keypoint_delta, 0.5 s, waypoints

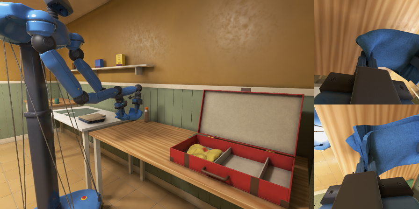R -295 316 1384, 12 98 17, 58 -20 78, 10. L -191 314 1522, -6 99 -13, -60 -14 -79, 9. Base. Camera 1308, 0 16 99, 100 0 0

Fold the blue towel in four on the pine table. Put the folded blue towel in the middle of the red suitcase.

R500492500503499503497502495 L500492500503500504498499497
